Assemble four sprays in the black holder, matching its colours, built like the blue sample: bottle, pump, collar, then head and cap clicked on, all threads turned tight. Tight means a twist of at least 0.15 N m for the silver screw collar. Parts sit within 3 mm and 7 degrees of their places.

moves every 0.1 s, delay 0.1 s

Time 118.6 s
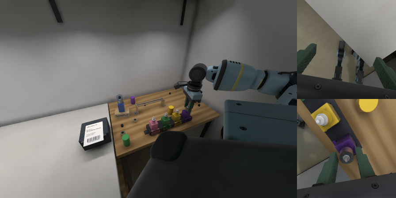C534 R559590363500600500472500596034e621533316 L418546244500600500554500584110e405506170 E443534

R500500500501445500500
R500500500501445500500e500504500
R500500500500446500500
R500500500500445500500e500505501
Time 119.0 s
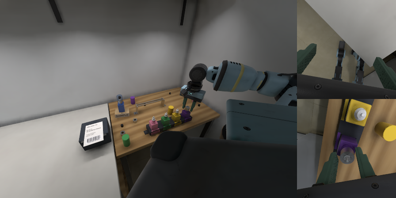C534 R559590363499600500411500545034e621534316 L418546244500600500554500584110e405506170 E443534

R500500500501445500500
R500500500501446500500
R500500500500446499500e500503501
R500500500500445499500
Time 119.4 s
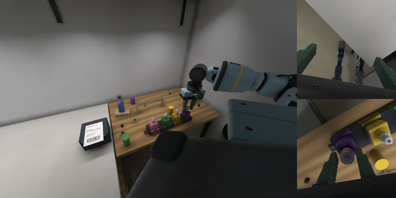C534 R559591363500600500406500466034e621536317 L418546244500600500554500584110e405506170 E443534

R500500500500457500500
R500500500500479500500
R500500500500495500500
hold
